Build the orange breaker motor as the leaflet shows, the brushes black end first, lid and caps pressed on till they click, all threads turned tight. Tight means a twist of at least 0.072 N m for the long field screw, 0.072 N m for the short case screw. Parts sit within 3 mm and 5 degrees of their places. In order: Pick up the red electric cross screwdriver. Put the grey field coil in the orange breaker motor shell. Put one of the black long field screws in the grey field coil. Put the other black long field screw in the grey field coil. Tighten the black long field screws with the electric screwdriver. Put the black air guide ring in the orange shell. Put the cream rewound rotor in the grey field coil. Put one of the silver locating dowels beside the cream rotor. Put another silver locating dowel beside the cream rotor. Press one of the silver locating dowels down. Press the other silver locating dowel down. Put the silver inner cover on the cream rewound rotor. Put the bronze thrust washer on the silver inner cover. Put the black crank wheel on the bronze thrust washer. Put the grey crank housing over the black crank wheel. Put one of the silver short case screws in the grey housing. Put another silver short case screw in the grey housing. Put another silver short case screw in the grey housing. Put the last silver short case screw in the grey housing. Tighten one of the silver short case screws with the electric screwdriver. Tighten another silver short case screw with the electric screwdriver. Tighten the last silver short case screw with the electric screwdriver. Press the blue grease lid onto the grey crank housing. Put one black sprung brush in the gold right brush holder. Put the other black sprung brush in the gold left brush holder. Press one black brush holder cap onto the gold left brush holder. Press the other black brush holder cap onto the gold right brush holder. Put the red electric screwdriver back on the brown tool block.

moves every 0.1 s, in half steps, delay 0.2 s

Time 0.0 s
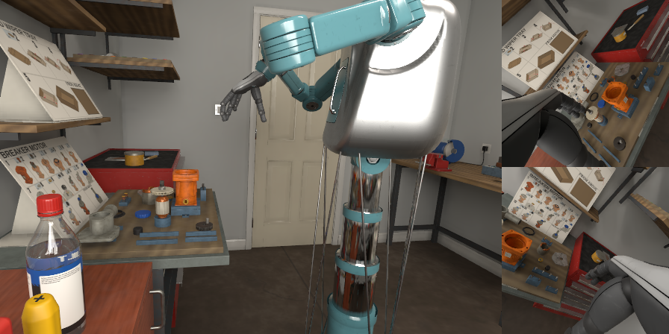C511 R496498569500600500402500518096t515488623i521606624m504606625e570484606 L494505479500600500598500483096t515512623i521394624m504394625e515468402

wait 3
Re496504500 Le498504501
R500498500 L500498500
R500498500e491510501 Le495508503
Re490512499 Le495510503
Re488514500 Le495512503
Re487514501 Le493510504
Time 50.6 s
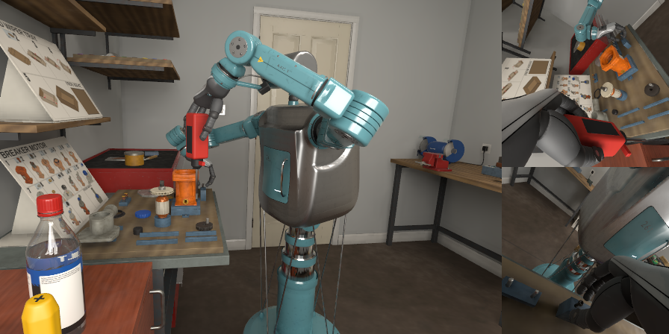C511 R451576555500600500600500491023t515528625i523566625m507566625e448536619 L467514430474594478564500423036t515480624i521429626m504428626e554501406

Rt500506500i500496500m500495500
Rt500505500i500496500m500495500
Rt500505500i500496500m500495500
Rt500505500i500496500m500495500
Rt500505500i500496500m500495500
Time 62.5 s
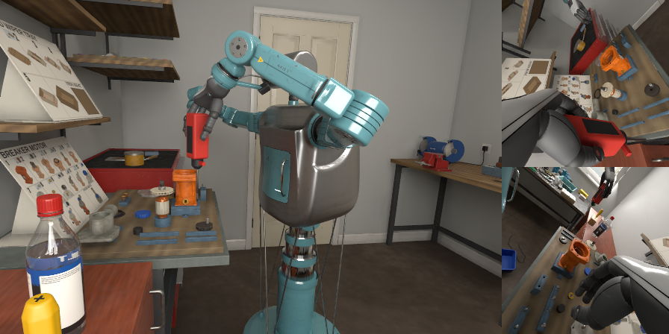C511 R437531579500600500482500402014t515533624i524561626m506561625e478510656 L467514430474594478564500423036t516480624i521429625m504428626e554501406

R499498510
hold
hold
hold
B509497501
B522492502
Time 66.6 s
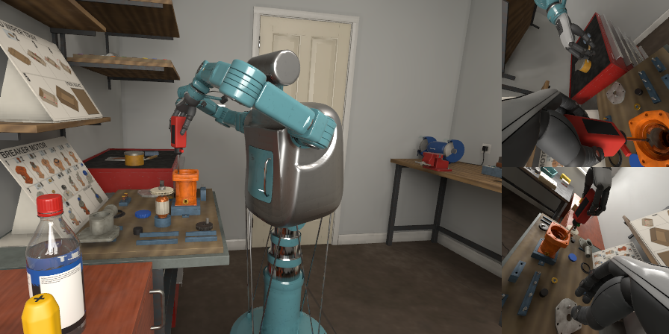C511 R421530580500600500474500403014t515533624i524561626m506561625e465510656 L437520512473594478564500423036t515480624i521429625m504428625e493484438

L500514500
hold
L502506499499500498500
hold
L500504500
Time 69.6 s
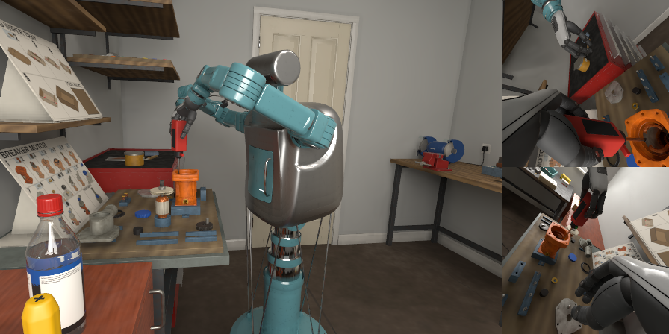C511 R421530580500600500474500403014t515533624i524561626m506561625e465510656 L437522512473594478564500423036t514480624i521429625m503429625e493485437

hold
hold
hold
hold
L500510500
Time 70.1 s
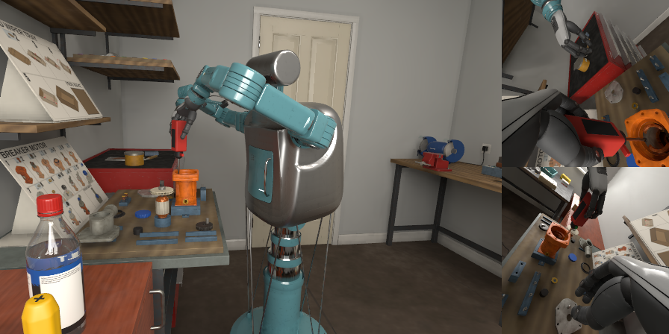C511 R421530580500600500474500403014t515533624i524561626m506561625e465510656 L437523512473594478564500423036t515480624i521429625m503429625e493486437

hold
L500512500
hold
L499510498
hold
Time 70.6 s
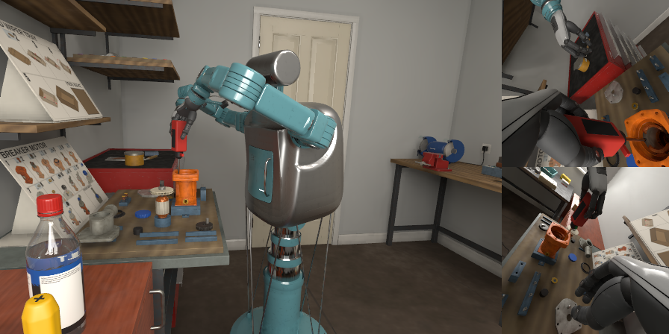C511 R421530580500600500474500403014t515533624i524561626m506561625e465510656 L437523512473594478564500423036t515480624i521429625m503429625e493486437

hold
L499512498
hold
hold
Lt501474493m501506499
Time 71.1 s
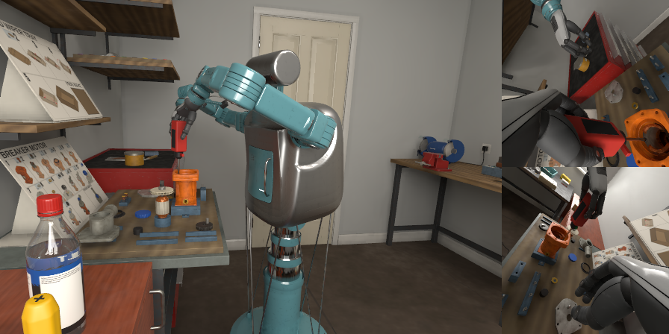C511 R421530580500600500474500403014t515533624i524561626m506561625e465510656 L437523512473594478565500424036t517480624i520429625m503429625e493486437

hold
Lt492475494i501521494m501504499
L501512506
L501510506t489476494
L500510504t488475494i502521494
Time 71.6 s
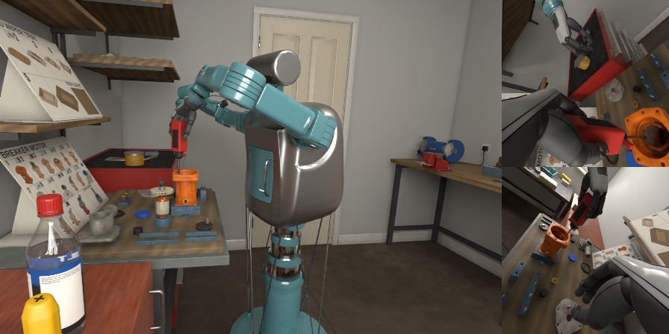C511 R421530580500600500474500403014t515533624i524561626m506561625e465510656 L437523511474594477566500425035t524479624i518427626m504431625e493485438

hold
Lt487475493
hold
Lt486475493
hold
Lt485475493
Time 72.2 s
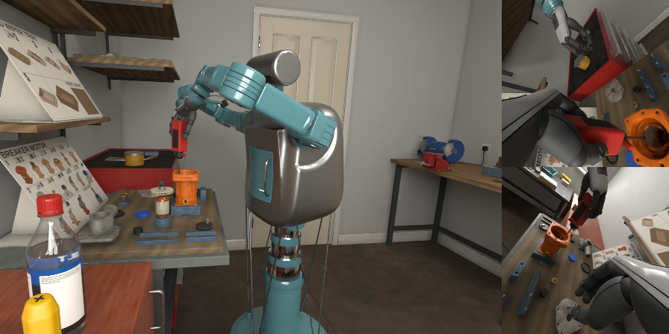C511 R421530580500600500474500403014t515533624i524561626m506561625e465510656 L437523511474594477566500425035t522479624i519427626m504431625e493485438

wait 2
L498498501500504500500
L501498502
L499498503501494502500
L499498503501482502500
L499498506500474500500
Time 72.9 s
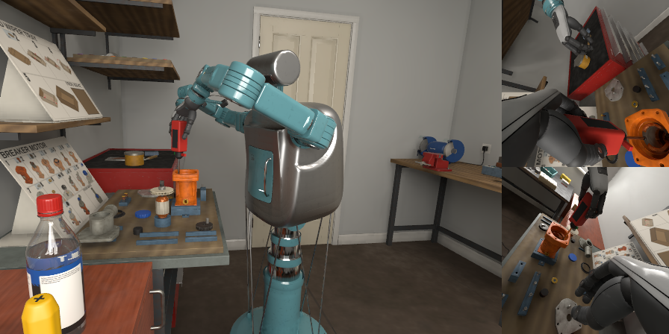C511 R421530580500600500474500403014t515533624i524561626m506561625e465510656 L437522512475594476568499426035t521479624i519427626m504430625e492484439

L498498504502472499500t488475492i502521494m501506498
L499498503502472499500
L499498503500472500500
L501498502498484501500i500518495
hold
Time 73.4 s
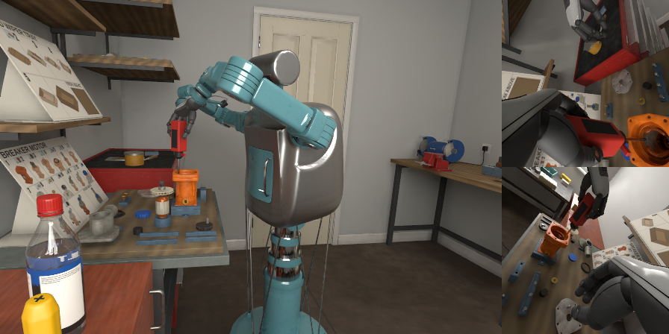C511 R421530580500600500474500403014t515533624i524561626m506561625e465510656 L437523512482594471585500447036t512480624i522429625m505428625e491480445

L502496499499500498500t498474493m500508498
hold
hold
L502498499499498498500t500474493
L502500499499492498500
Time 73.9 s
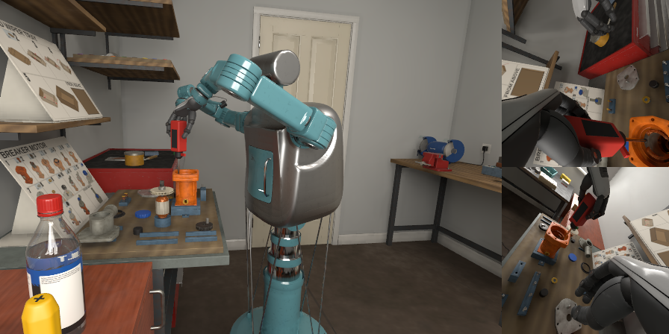C511 R421530580500600500474500403014t515533624i524561626m506561625e465510656 L437523512483594470588501452036t510480624i522429625m505428625e491480445

hold
hold
Lt502474493m499508498
hold
L503496501
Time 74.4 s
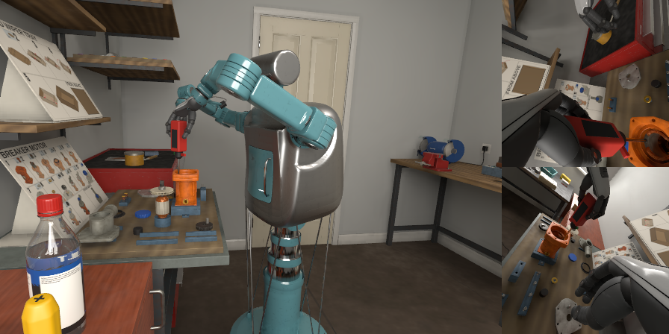C511 R421530580500600500474500403014t515533624i524561626m506561625e465510656 L437523512484594470589501455036t510480624i522430625m505428625e490479446

L501482502t503474493
L504468500499502498500
L522470501498518497500
L540480504498536497500t505473493e519498470
L548488506500546496500e521506461
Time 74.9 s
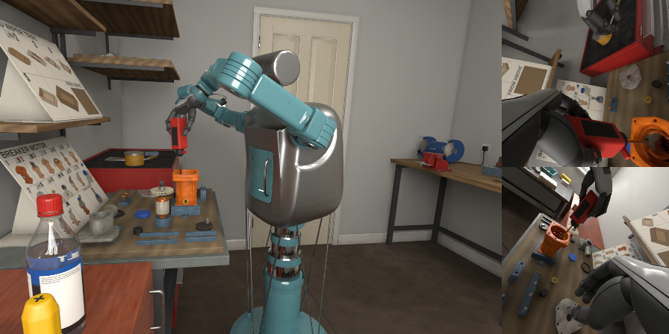C511 R421530580500600500474500403014t515533624i524561626m506561625e465510656 L438519512484594470588500453036t511480624i522430625m505428625e492478445

L548492506501544497500
L536504506499534498500
L524514504499522498500t505473493
L511512503
hold
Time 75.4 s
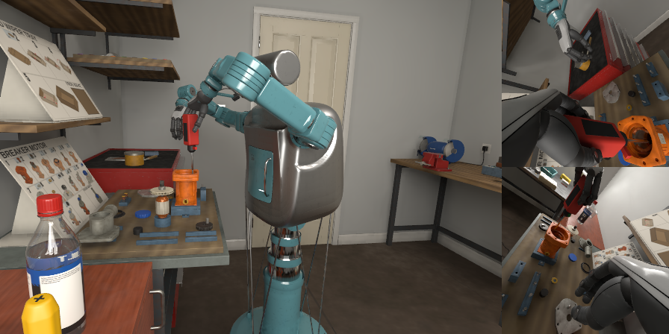C511 R421530580500600500474500403014t515533624i524561626m506561625e465510656 L448518514476594476567498425036t512480624i522430625m505428625e495481437

hold
L503498501502500503500t505473493i498517495
L504498502504500510500
hold
hold
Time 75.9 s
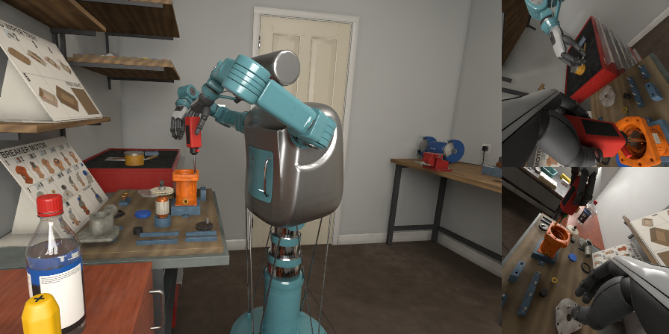C511 R421530580500600500474500403014t515533624i524561626m506561625e465510656 L449519514474594477565499424036t514480625i522429625m505428625e496482436

hold
L501506497
L501514494
L502516496
L502514499
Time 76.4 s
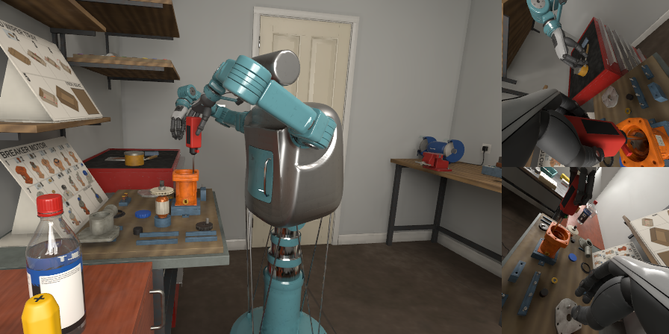C511 R421530580500600500474500403014t515533624i524561626m506561625e465510656 L449520514472593478565501424036t515480625i521429625m505429625e496483435

L501508502
L500506500500500500500
Lt505472492
hold
hold
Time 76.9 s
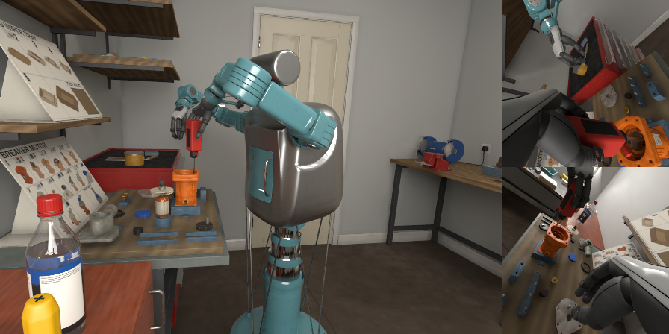C511 R421530580500600500474500403014t515533624i524561626m506561625e465510656 L449522514471593478565502424036t514480625i521429625m504429625e496483435

Lt504473493i500518495
L501508502
hold
L500510500
hold
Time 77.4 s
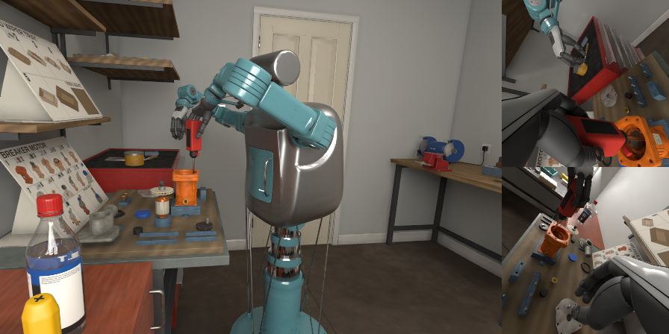C511 R421530580500600500474500403014t515533624i524561626m506561625e465510656 L450522514471593478565502424036t515480624i521429625m504429625e496483435

L500510500
L500512500
hold
hold
hold
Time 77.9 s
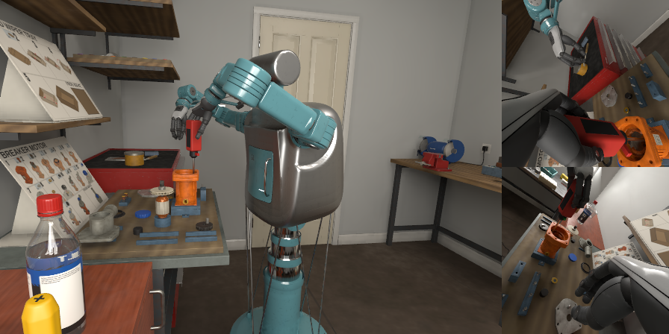C511 R421530580500600500474500403014t515533624i524561626m506561625e465510656 L450522514471593478565502424036t514480624i521429625m504429625e496484435

hold
hold
hold
hold
Lt506473493
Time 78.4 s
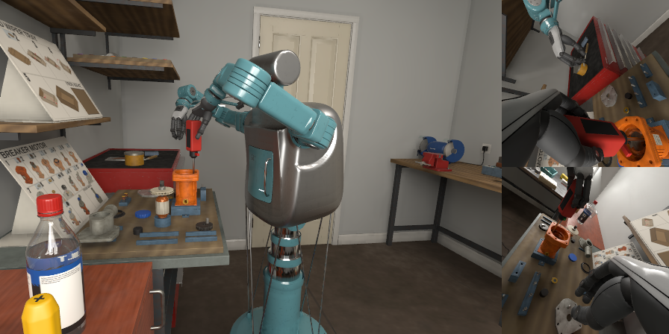C511 R421530580500600500474500403014t515533624i524561626m506561625e465510656 L450522514471593478565502424036t514480624i521429625m504429625e496484435

hold
L500512500
hold
hold
L499510498
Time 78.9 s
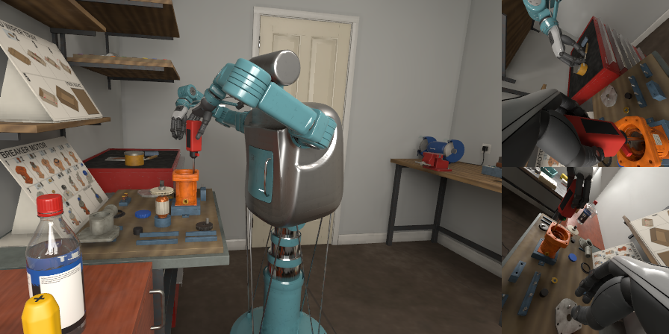C511 R421530580500600500474500403014t515533624i524561626m506561625e465510656 L450522514471593478565502424036t515480624i521429625m504429625e495484435

hold
hold
L500510500
L500512500
hold
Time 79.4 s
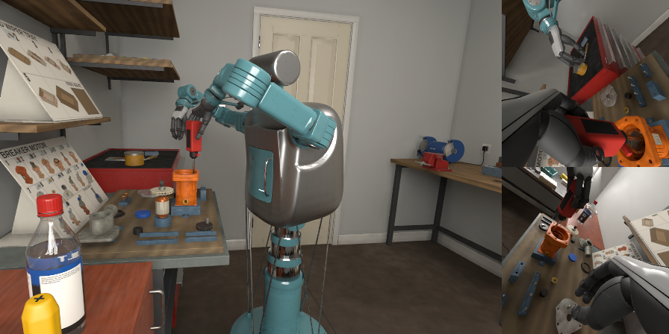C511 R421530580500600500474500403014t515533624i524561626m506561625e465510656 L449522514471593478565502424036t515480624i521429625m504429625e495484435

hold
L500510500
hold
hold
hold
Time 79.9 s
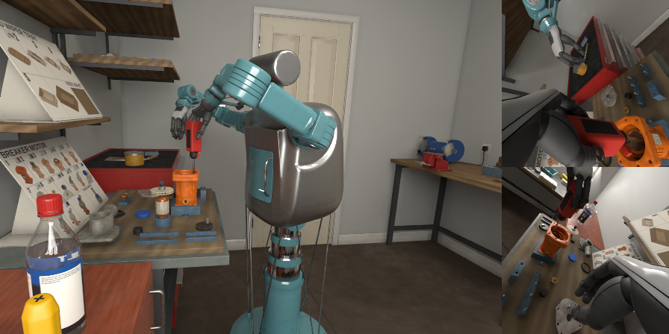C511 R421530580500600500474500403014t515533624i524561626m506561625e465510656 L450523514471593478565502424036t515480624i521429625m504429625e495484435

L500510500
L500512500
hold
hold
L499510498
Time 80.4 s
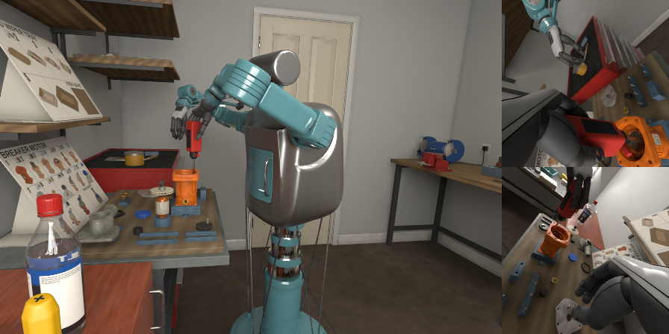C511 R421530580500600500474500403014t515533624i524561626m506561625e465510656 L450523514471593478565502424036t515480624i521429625m504429625e495484435

Lm499506499
Lt499474493m500505499
hold
Lt490476494
L502510503
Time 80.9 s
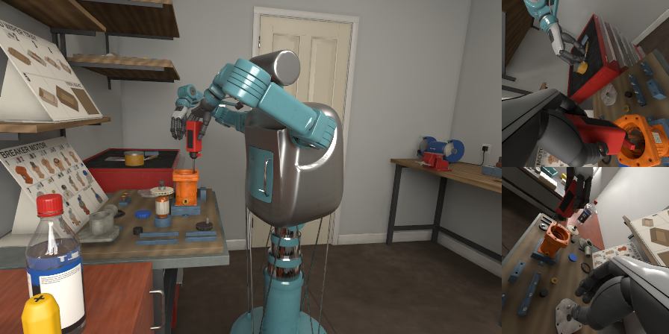C511 R421530580500600500474500403014t515533624i524561626m506561625e465510656 L449523513472593477566502425035t526478624i520426626m504431626e495483435

Lt489476494
hold
L499510503t487476494
hold
Lt486476494
hold
Lt485476493
L498512501
Lt484476493
